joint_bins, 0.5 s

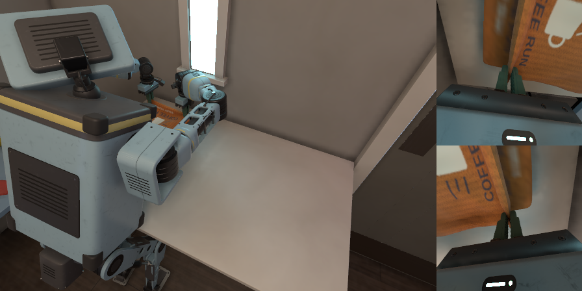R joints 113 10 -98 66 -87 82 -28, 587 -46 117, -1 1 -100, 99 -11 -1, 7. L joints 115 26 -101 70 95 -81 -53, 608 185 115, -2 0 -100, -99 11 2, 8. Torso joints 425. Base. Camera -306 -545 887, 68 23 -70, 37 -93 5

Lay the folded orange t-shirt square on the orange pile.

118 112 129 85 133 130 103 16 118 109 130 86 131 125 103 16 128 128 128 128
